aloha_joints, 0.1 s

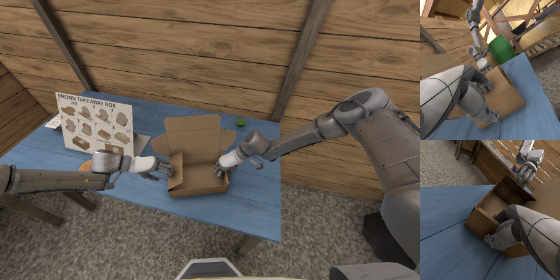R joints 71 41 -123 83 -10 18 65, 530 -99 32, 1 -1 -100, -12 99 -1, 3, tips 19 50 132, 25 69 134, 6 70 135, -11 69 131. L joints 49 63 -100 95 7 30 39, 500 181 95, 4 -42 -91, -9 90 -42, 52, tips 13 -16 134, 25 -83 135, 6 -85 135, -11 -86 131. Torso joints 870. Base. Camera 133 -2 764, 64 -3 -76, -5 -100 0
[0.861, 1.100, -1.750, 1.655, 0.120, 0.529, 0.683, 0.50, 0.013, -0.016, 0.134, 0.025, -0.083, 0.135, 0.006, -0.085, 0.135, -0.011, -0.086, 0.131, 1.238, 0.716, -2.149, 1.457, -0.168, 0.320, 1.126, 0.03, 0.019, 0.050, 0.132, 0.025, 0.069, 0.134, 0.006, 0.070, 0.135, -0.011, 0.069, 0.131, 0.870, 0.000, 0.000, 0.000]

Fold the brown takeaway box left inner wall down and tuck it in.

[0.902, 1.062, -1.784, 1.681, 0.098, 0.427, 0.727, 0.54, 0.013, -0.016, 0.134, 0.025, -0.086, 0.135, 0.006, -0.089, 0.136, -0.012, -0.087, 0.131, 1.241, 0.713, -2.151, 1.456, -0.167, 0.322, 1.129, 0.00, 0.025, 0.088, 0.106, 0.022, 0.045, 0.124, 0.006, 0.062, 0.133, -0.012, 0.064, 0.130, 0.869, 0.000, 0.000, 0.000]
